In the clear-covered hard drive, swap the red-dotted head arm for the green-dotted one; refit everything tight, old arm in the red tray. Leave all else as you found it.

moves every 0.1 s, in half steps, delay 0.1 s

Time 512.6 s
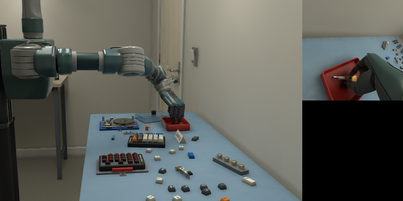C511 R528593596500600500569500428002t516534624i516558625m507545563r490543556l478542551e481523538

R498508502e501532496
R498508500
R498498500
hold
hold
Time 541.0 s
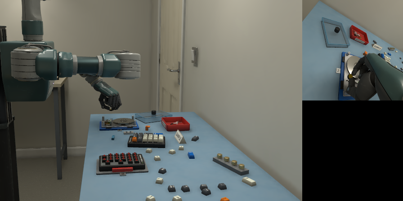C511 R455584604500600501592500461001t518534607i519556608m507544566r490542558l479541553e478523548

R500508431498566500500i501494497r500501498
R500516451500548502500m500501498
R500524473500528502500t501507497e504502491
R496520489498512500500t501505497i501495497e502506498
R497508497t501503498i501497498e500504500
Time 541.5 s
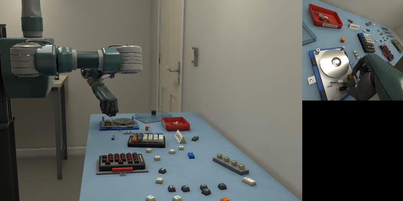C511 R455588593500600500571500430002t517534607i518556608m507545563r490543556l478542551e479522544

R498500500m500499502r500499501l501500501
Rm500499503r500499502l501499502
Rm500499503
R496502499m500500502
R493504494
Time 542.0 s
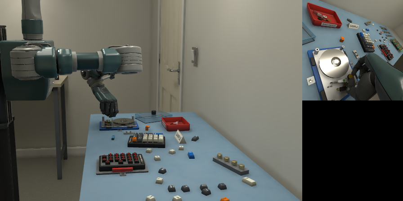C511 R455588593500600500571499430001t518534606i519557608m507544566r490542558l479541553e479522544

R490504492
R491504494502502500500
R497506497
R498506500
R498506500
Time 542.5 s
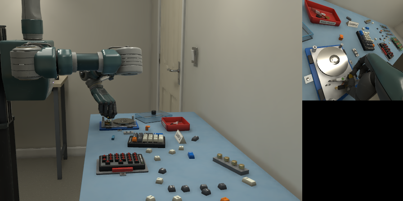C511 R454590592500600501571500429001t518534606i519557608m507544566r490542559l479541553e479523544

R498506502
R498506502
R498506500
R498506500
R498506500
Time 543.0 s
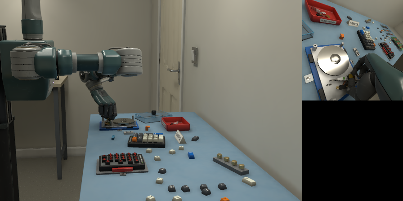C511 R454591592500600501571500429001t518534606i519556608m507544566r490542559l479541553e479524544

R498506500
R498506500
R498500500
hold
Rm500500499
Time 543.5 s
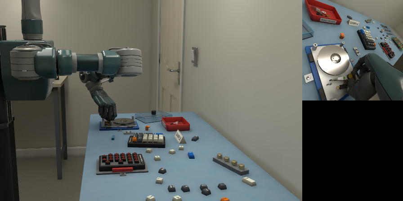C511 R454592592500600501571500429001t518534606i519556607m507544566r490542559l479541553e479524544

Rr500500499l500501499
hold
hold
Rt500502499i500498499
Rt500501500i500499500r500500501l500499501
Rt500499500i500501500
